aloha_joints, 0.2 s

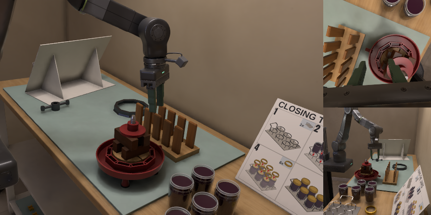R joints 23 36 75 -6 63 43, 537 -300 227, 6 -12 -99, -90 -44 1, 47. Torso joints 520. Base. Camera -44 -929 600, 63 66 -40, 75 -66 10
[0.409, 0.628, 1.308, -0.103, 1.107, 0.748, 0.43, 0.520, 0.000, 0.000, 0.000]

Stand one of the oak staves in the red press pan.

[0.402, 0.768, 1.080, -0.053, 1.259, 0.977, 0.26, 0.520, 0.000, 0.000, 0.000]
